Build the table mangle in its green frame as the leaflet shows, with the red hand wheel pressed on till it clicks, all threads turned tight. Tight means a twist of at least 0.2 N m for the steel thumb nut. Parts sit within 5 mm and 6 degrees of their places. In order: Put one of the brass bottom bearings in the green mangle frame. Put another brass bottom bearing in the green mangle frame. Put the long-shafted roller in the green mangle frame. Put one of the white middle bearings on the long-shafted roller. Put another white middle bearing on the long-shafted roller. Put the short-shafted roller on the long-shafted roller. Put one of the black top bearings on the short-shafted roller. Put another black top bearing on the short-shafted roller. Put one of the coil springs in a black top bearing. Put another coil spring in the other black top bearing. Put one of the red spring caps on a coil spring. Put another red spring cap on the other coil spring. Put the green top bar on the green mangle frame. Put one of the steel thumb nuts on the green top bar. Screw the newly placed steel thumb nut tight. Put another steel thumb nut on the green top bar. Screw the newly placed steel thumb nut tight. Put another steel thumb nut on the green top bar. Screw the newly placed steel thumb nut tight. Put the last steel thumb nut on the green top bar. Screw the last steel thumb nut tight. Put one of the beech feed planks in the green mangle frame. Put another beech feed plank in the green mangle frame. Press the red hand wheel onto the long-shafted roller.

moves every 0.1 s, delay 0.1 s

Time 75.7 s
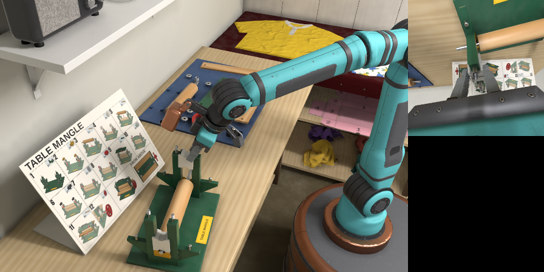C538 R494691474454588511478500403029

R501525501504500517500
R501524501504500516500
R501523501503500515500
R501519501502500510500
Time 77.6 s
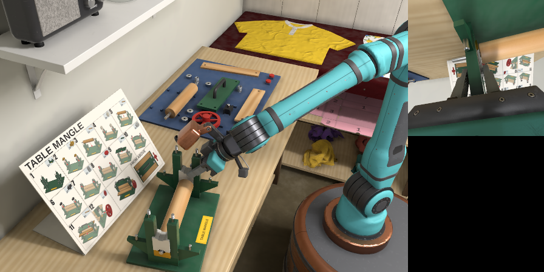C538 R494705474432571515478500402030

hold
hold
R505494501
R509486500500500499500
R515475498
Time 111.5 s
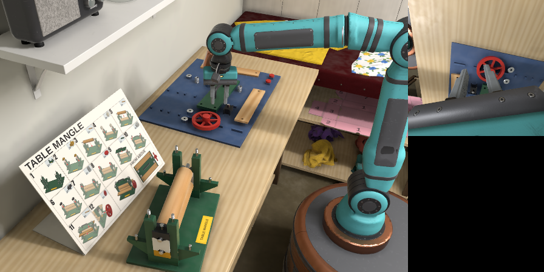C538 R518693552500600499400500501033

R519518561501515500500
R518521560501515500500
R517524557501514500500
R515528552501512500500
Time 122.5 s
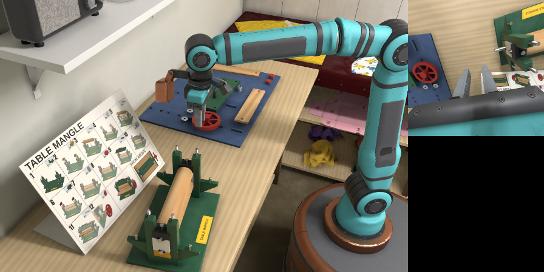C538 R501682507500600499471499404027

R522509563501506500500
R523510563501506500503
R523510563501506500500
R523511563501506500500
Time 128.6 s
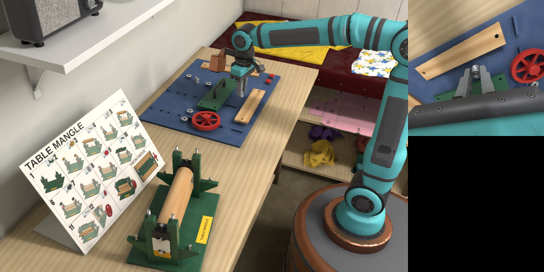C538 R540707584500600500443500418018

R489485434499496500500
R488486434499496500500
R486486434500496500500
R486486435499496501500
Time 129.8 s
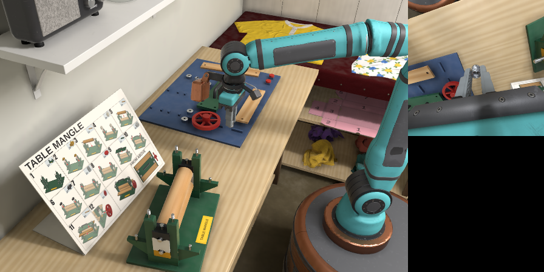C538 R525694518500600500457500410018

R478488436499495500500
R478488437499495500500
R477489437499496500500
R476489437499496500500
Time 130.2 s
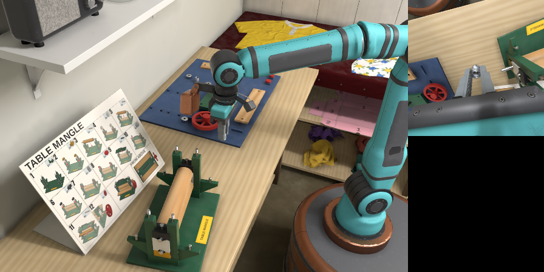C538 R517690496500600500462500407018

R475490437499496500500
R474490437499496500500
R473490438499496500500
R473490439499496500500
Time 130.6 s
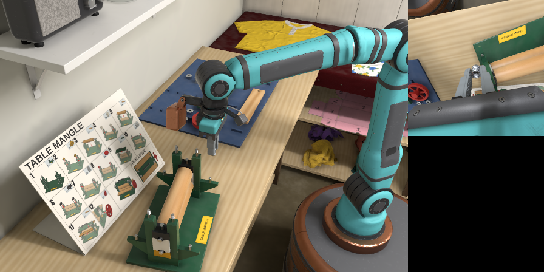C538 R509686473500600500467500406018

R472491440500496501500
R472491440500496501500
R471492440499496500500
R470492441499496500500
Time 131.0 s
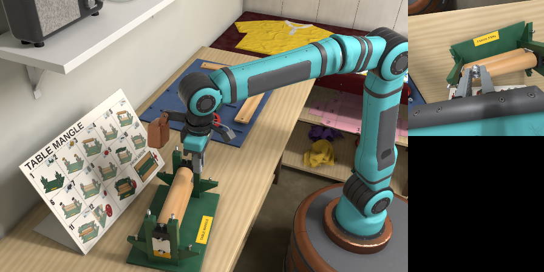C538 R498683451500600500472500404018

R469494442499497500500
R469495442500497500500
R469497445
R470500450499498500500
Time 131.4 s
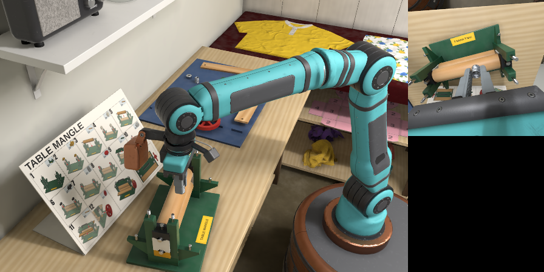C538 R487681430500600500476500403018

R477504463499498501500
R484506475
R493504488
hold
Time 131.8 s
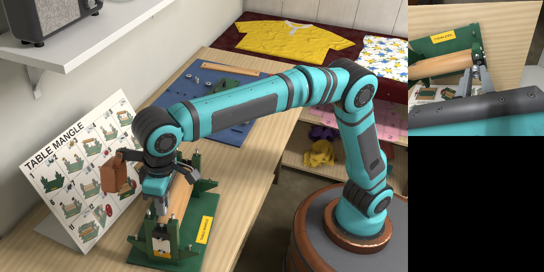C538 R478683415500600500478500402018

R501500500
hold
hold
hold
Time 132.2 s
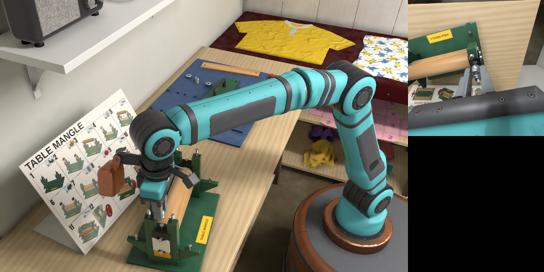C538 R477684414500600500478500402018

hold
R501498502
R502498503
hold
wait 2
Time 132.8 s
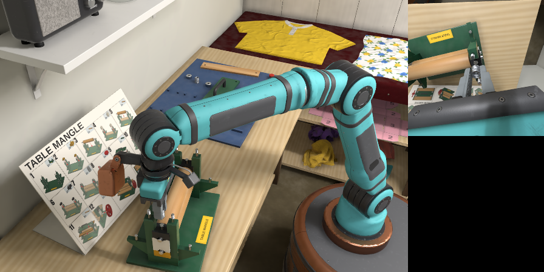C538 R477684414500600500478500402018

hold
R501506500500500500506
R501514500
R501518500
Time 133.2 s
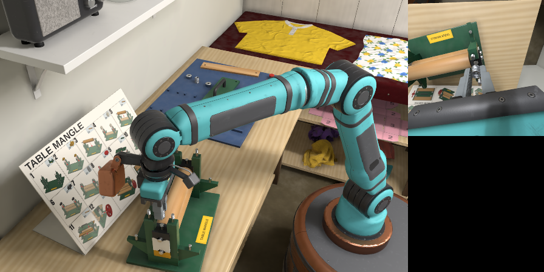C538 R477685414500600500478500402018

R501516500
R502512501500500500506
R501510501
R501509501
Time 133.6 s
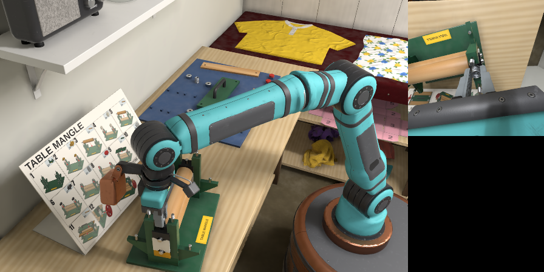C538 R477691414500600500478500402018

R501509500
hold
hold
R501499501
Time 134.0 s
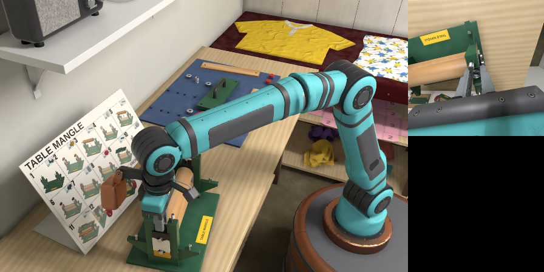C538 R477694414500600500478500402018

hold
hold
R501498500500500500513
hold
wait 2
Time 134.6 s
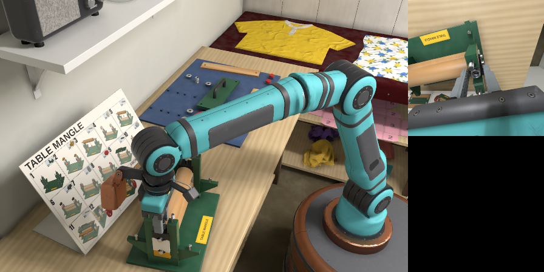C538 R477694414500600500478500402031

R502493501
R502483501
R501470501
R501461501
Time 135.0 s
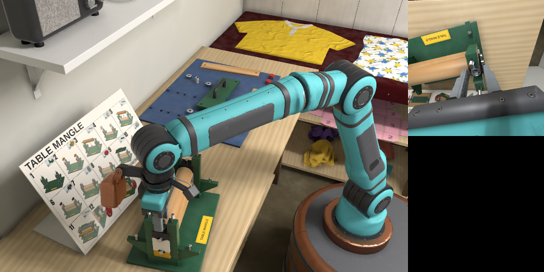C538 R477691414500600500478500402031

R501461507
R503467518500502500500
R505475534500504500500
R506482550500505500500
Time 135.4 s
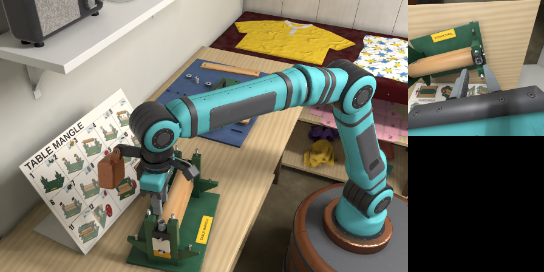C538 R477679417500600500477500403031

R507488562500506500500
R507494568500507500500
R507498569500508500500
R507501569500508500500
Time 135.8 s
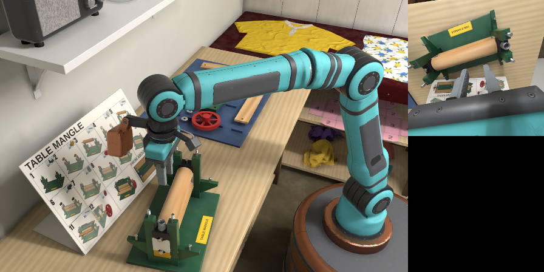C538 R479676439500600499469499405031

R507502569501509500503
R507503569501509500500
R507504568501509500500
R507504568500509501500
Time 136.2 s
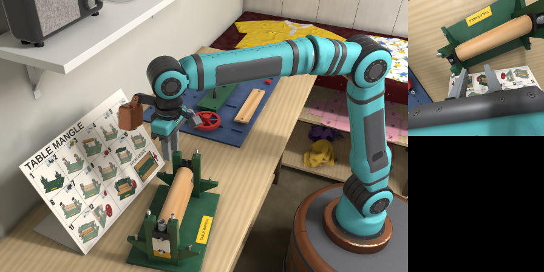C538 R481677463501600499459500409034

R507505568500510501500
R508506569501510500500
R507507569501511500500
R507507568501511500500
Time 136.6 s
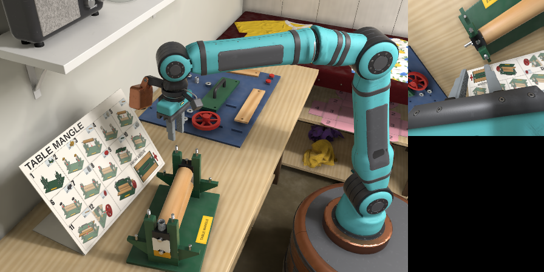C538 R483679487500600499448499414034

R507508568501511500503
R507508568501510500500
R507509568501511500500
R506509568500511500500
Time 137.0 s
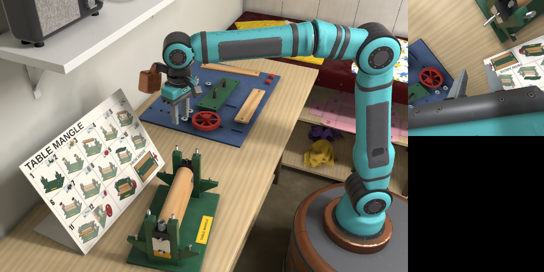C538 R485683515500600499436500423037

R507510568500511500500
R506510568500511500500
R507510568501511500503
R507510568501511500500
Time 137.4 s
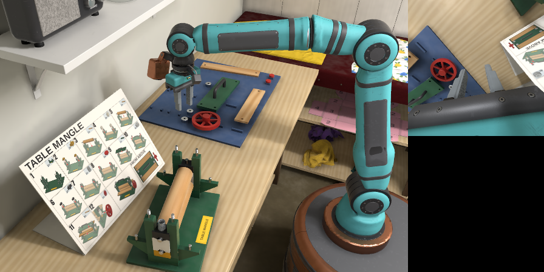C538 R487687536500600499427499432038

R507511568501511500500
R507511568501511500500
R506512567501511500500
R506512567501511500500
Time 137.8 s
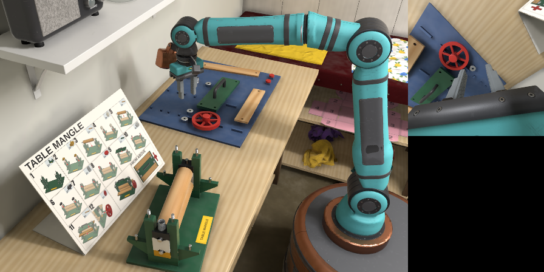C538 R489691560500600499418500442040

R506512567501511500500
R506513567501510500500
R507513567501510500500
R507513567501510500500
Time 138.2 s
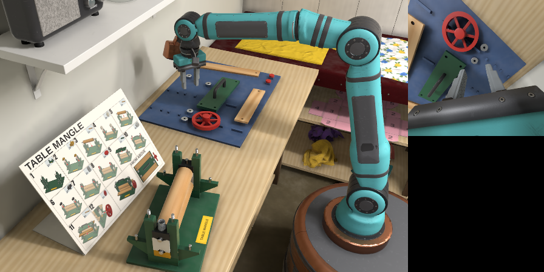C538 R491696584500600499411500454040

R506514567501510500500
R506514566501509500500
R506516565500509500500
R506515565500508500500
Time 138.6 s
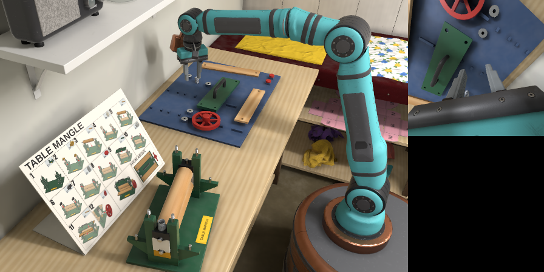C538 R493702611500600499406500466040

R506517565501508500500
R506517565501508500500
R506519563501507500500
R506520559501506500500
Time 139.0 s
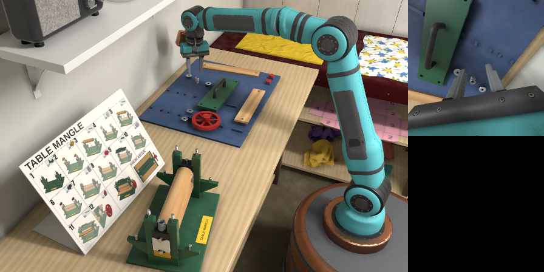C538 R495708632500600499403500475040

R505520549501505500500
R504518534501504500500
R502513519
R501506507
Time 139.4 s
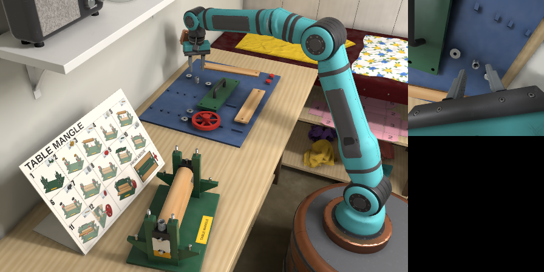C538 R496715649500600499402500480040

hold
hold
R501498499
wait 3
R500498497
hold
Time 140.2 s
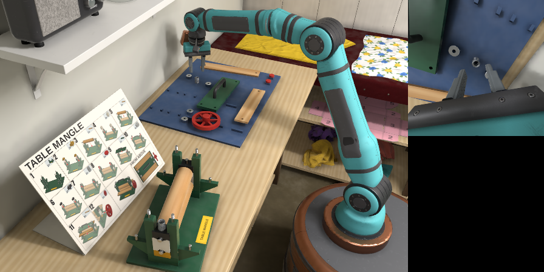C538 R496716650500600500402500481040

hold
hold
hold
R501506499500501500500
R501514499
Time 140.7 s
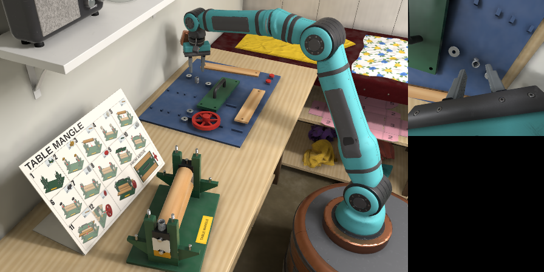C538 R496716649500600500402500481040

R501522499
R500523499
R501521499
R501515499500500501500
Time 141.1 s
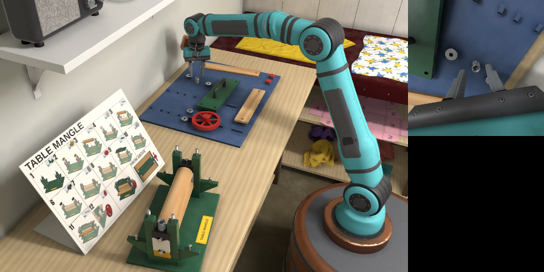C538 R496723649500600500402500481040

R501508499
hold
R500499499
R500499499500500500468
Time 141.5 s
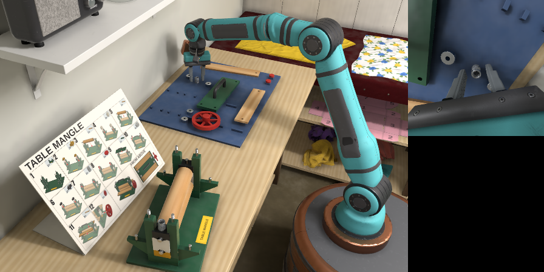C538 R497728649500600499402499481040

hold
hold
R501498499
hold
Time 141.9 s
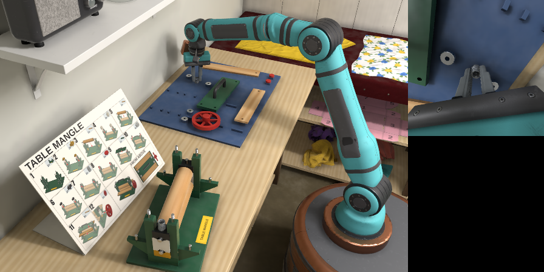C538 R496728649500600499402500481017

hold
R500489499
R500480498
R500473492501499500500
R501474484500497500500
R499475469500495500500
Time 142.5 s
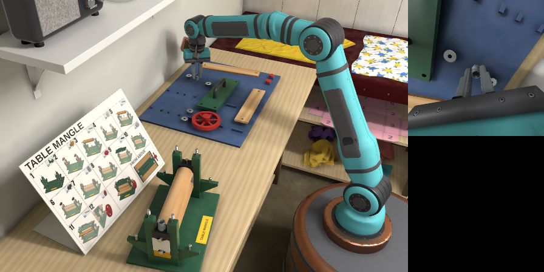C538 R496723649500600500402500481017

R499475456500493500500
R498475444500492500500
R499476439500491500500
R498477437500490500500
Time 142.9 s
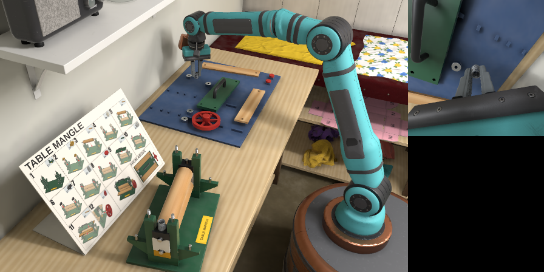C538 R496714635500600500403500474017

R498479436500489500500
R498480436499488500500
R499480436499488500500
R499481436499487500500
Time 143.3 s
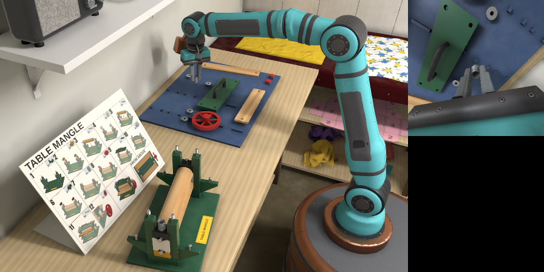C538 R495707613500600500408500461017

R499481436500487500500
R498482436500486500500
R498482436499486500500
R498483436499486500500
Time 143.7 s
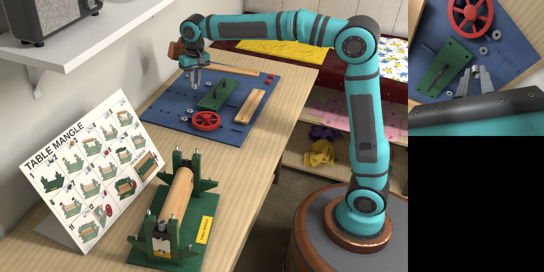C538 R495701591500600500415500447017

R499484436499486500500
R499484436500486500500
R498484436499486500500
R498484436499486500500
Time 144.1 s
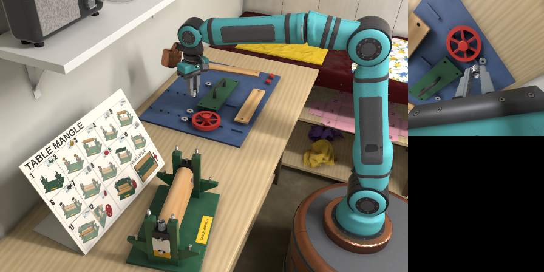C538 R494695568500600500426500433017

R498485436499486500500
R499485435499486500500
R499485435499486501500
R498486435499486501500
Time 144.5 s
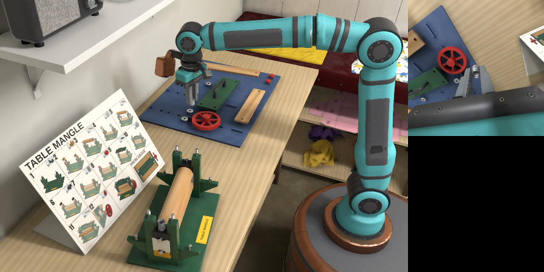C538 R493690545501600500439500421017

R498487436499486500500
R498488436500487500500
R499488436500488500500
R499488435499488500500
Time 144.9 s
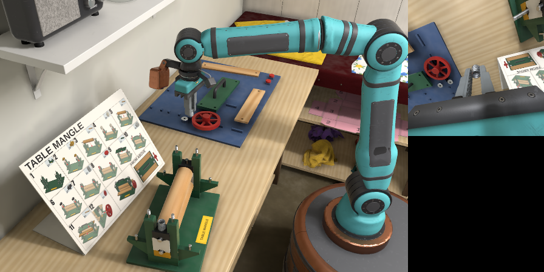C538 R492686522500600500453500411017

R499489435499489500500
R498491436499489500500
R498492436499490500500
R498495439499491500500
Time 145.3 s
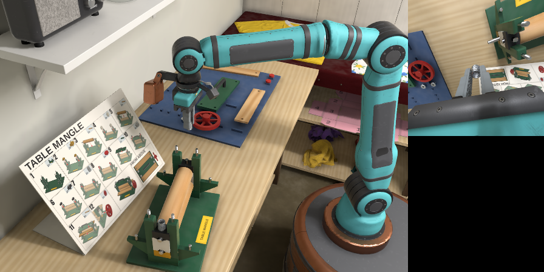C538 R492682498500600500467500406017

R499498444499492500500
R499503458499494500500
R500506472499496500500
R500506487
